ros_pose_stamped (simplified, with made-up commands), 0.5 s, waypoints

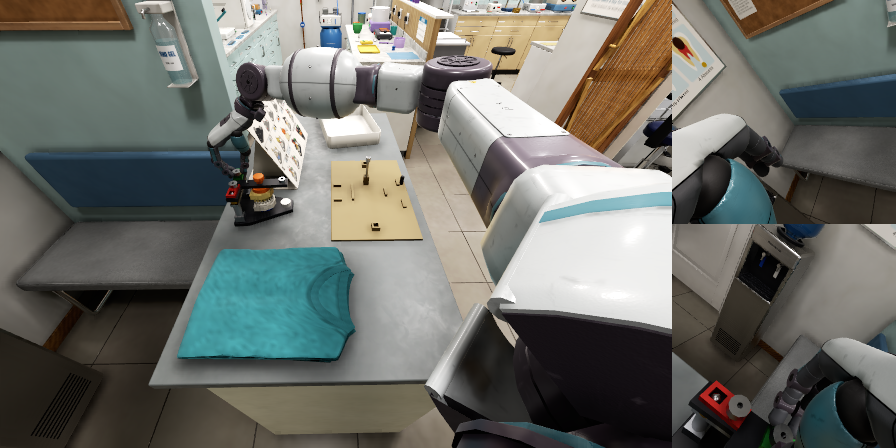R 829 -331 143, 0 -1 -100, 62 79 -1, 14, tips 20 40 153, 34 75 154, 9 74 155. L 720 174 467, 1 0 -100, -100 0 -1, 119, tips 22 14 152, 30 -130 154, 6 -130 154. Base. Head -47 45. Camera 167 -59 571, 48 -51 -71, -73 -68 0
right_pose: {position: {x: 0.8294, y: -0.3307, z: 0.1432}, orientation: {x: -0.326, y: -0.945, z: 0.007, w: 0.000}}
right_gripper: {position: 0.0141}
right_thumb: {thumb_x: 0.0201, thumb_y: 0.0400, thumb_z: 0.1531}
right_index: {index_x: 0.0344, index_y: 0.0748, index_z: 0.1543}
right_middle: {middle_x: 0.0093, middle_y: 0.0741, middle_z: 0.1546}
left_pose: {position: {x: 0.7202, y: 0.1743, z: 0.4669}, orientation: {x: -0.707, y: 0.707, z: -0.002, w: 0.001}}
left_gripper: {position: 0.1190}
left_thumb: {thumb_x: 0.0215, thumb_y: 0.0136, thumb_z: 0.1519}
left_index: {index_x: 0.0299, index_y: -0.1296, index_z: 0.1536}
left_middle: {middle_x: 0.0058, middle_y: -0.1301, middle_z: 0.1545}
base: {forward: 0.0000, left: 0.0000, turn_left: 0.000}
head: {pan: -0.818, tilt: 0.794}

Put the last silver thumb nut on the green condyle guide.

right_pose: {position: {x: 0.8277, y: -0.3290, z: 0.1429}, orientation: {x: -0.608, y: -0.794, z: 0.000, w: 0.000}}
right_gripper: {position: 0.0006}
right_thumb: {thumb_x: 0.0222, thumb_y: 0.0589, thumb_z: 0.1471}
right_index: {index_x: 0.0326, index_y: 0.0658, index_z: 0.1514}
right_middle: {middle_x: 0.0089, middle_y: 0.0642, middle_z: 0.1506}
left_pose: {position: {x: 0.7210, y: 0.1748, z: 0.4665}, orientation: {x: -0.707, y: 0.707, z: -0.002, w: 0.002}}
base: {forward: 0.0000, left: 0.0001, turn_left: 0.000}
